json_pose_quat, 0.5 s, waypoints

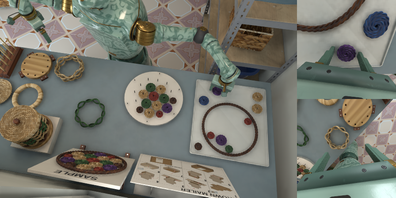R 397 -210 281, 1 0 -100, -33 -95 0, 110. L 143 712 22, 0 0 -100, 5 -100 0, 69. Base. Camera 798 621 1140, -35 -20 -92, -46 89 -1
{"right": {"position": [0.397, -0.210, 0.281], "rotation": [0.002, -0.986, 0.166, -0.002], "gripper": 0.110}, "left": {"position": [0.143, 0.712, 0.022], "rotation": [0.002, 1.000, 0.025, 0.001], "gripper": 0.069}, "base": [0.000, 0.000, 0.000]}

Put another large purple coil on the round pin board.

{"left": {"position": [0.143, 0.712, 0.020], "rotation": [0.002, 1.000, 0.024, 0.001], "gripper": 0.049}}
